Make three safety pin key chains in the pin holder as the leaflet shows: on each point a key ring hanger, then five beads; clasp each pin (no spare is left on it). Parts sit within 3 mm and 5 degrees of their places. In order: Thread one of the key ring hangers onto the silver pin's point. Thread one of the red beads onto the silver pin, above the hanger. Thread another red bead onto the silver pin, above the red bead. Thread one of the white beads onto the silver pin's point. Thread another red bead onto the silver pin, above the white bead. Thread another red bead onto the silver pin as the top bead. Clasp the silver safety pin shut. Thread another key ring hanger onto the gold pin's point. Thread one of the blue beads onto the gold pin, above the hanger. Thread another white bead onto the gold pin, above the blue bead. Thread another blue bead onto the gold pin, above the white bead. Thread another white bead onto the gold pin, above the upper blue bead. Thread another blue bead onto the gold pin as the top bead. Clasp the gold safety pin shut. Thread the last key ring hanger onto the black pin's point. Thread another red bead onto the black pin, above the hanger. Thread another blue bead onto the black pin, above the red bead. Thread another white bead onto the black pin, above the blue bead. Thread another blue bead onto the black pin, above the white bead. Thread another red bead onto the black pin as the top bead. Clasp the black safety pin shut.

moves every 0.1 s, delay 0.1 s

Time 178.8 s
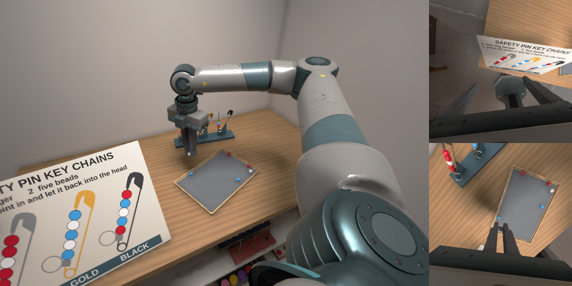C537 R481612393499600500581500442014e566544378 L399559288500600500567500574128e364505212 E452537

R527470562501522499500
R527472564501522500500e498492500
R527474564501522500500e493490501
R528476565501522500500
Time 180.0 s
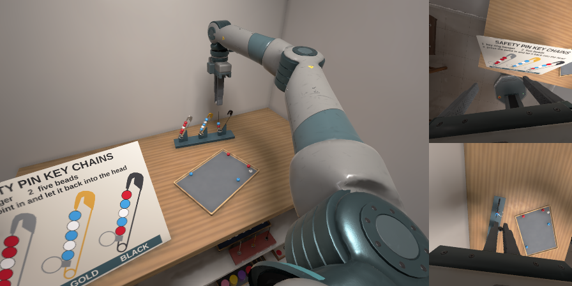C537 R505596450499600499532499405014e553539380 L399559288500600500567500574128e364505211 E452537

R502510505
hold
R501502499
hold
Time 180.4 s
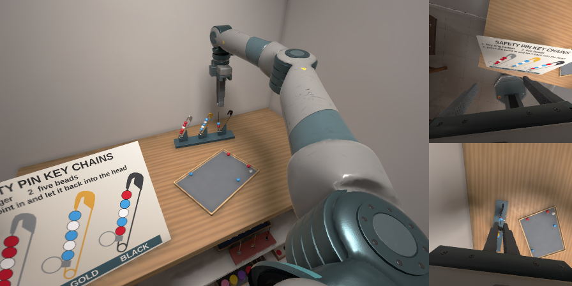C537 R507600453500600500528500404014e551540380 L399559288500600500567500574128e364505211 E452537

hold
R500499498
hold
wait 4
R500505498
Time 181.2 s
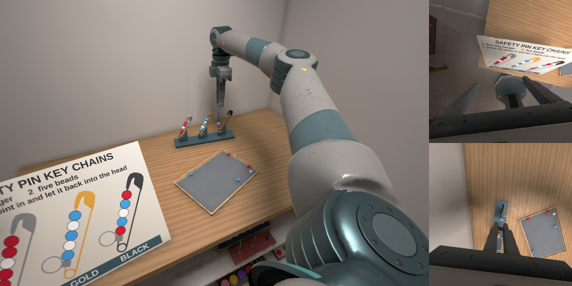C537 R507600453500600500528500404014e551541380 L399559288500600500567500574128e364505211 E452537

R499511498
R500515498
R500515498
R500514498
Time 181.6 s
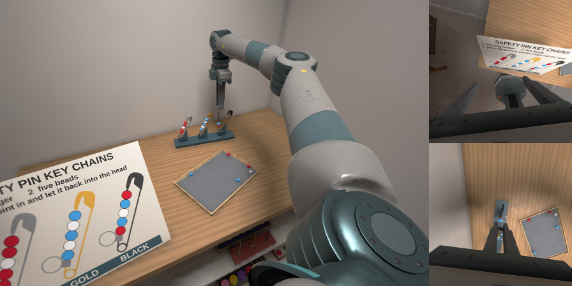C537 R507603453500600500528500404014e551542380 L399559288500600500567500574128e364505211 E452537

R500514498
R500519498
R500525498
R500531498
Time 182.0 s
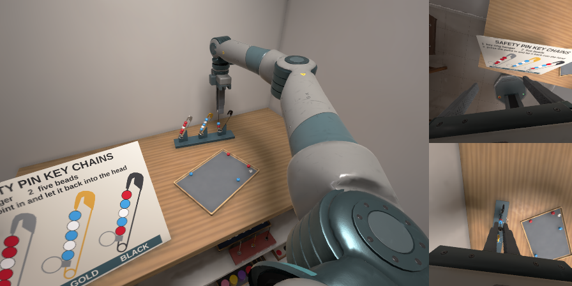C537 R507610453500600500528500404014e552545380 L399559288500600500567500574128e364505211 E452537

R500531498
R500525498
R500517498
R500509498
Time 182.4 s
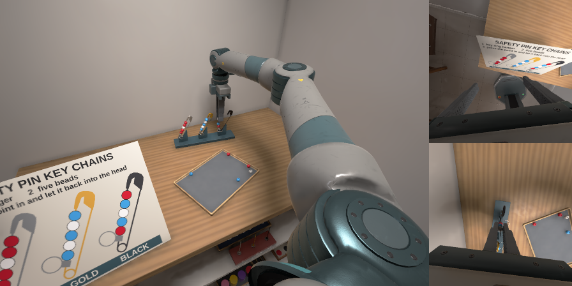C537 R507619453500600500528500404014e553549381 L399559288500600500567500574128e364505211 E452537

hold
hold
hold
hold
R500498498500500500507
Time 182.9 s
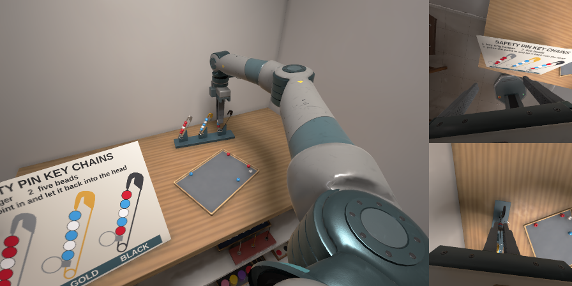C537 R507621453500600500528500404014e553550381 L399559288500600500567500574128e364505211 E452537

hold
hold
hold
R500493499e493495501
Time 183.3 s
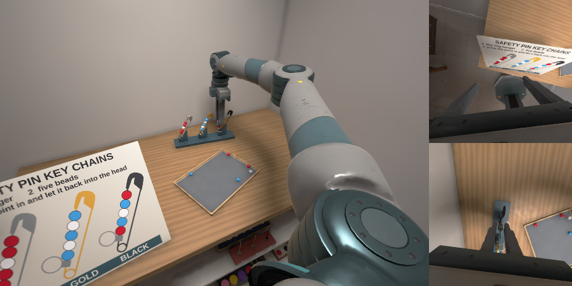C537 R507621453500600500528500404021e553550381 L399559288500600500567500574128e364505211 E452537

R500485499
R500475498
R500468498
R500464498
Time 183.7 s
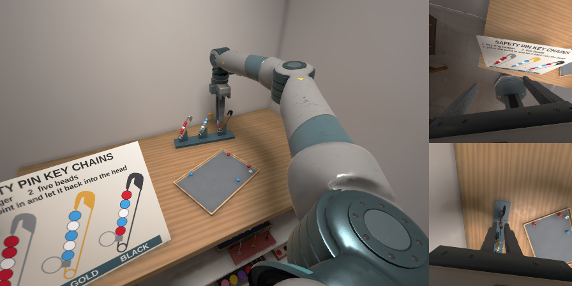C537 R506615453500600500528500404021e553547380 L399559288500600500567500574128e364505211 E452537

R500462498
R501461495500501500500
R502459490500502500500
R505463478500503500500
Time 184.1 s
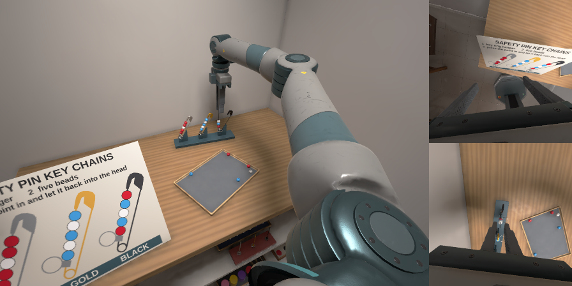C537 R507605453500600500528500404021e552543380 L399559288500600500567500574128e364505211 E452537

R509474461500505500500
R513489446500508500500
R515502437500510500500
R516512434499512500500
